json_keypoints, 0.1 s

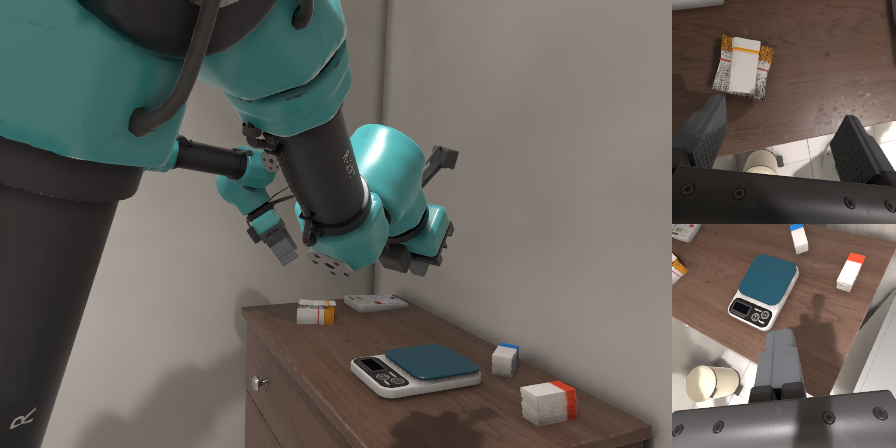R 569 -179 1218, 78 19 -60, 18 -98 -8, 0. L 794 318 1123, 42 -39 -82, -68 -73 0, 94. Camera -21 -565 1353, 73 67 -13, 68 -74 4
{"right": {"points": [475.5, -202.3, 1289.2, 567.1, -169.3, 1218.4, 570.7, -188.9, 1216.7]}, "left": {"points": [743.6, 364.6, 1221.4, 755.6, 275.7, 1123.5, 833.0, 359.3, 1123.3]}}

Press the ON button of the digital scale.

{"right": {"points": [501.9, -172.6, 1259.3, 588.5, -143.3, 1180.9, 591.7, -163.4, 1179.6]}, "left": {"points": [706.4, 365.2, 1247.3, 716.6, 276.9, 1148.7, 794.7, 359.8, 1148.3]}}
